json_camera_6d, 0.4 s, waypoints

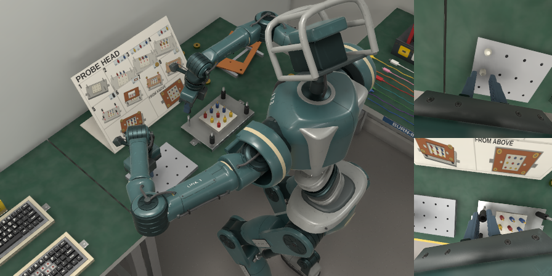R -63 -105 1667, -18 56 81, 38 -72 58, 17. L -194 124 1570, 1 63 78, 68 -58 46, 28. Base. Camera 1357, -1 -62 -78
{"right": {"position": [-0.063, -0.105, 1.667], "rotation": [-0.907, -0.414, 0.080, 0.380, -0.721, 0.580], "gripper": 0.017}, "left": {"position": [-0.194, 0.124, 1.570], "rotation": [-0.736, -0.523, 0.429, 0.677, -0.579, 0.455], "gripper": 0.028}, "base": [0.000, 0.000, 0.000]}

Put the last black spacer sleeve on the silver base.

{"right": {"position": [-0.063, -0.090, 1.686], "rotation": [-0.907, -0.413, 0.080, 0.380, -0.721, 0.580], "gripper": 0.000}, "left": {"position": [-0.194, 0.124, 1.570], "rotation": [-0.736, -0.523, 0.430, 0.677, -0.578, 0.456], "gripper": 0.028}, "base": [0.000, 0.000, 0.000]}
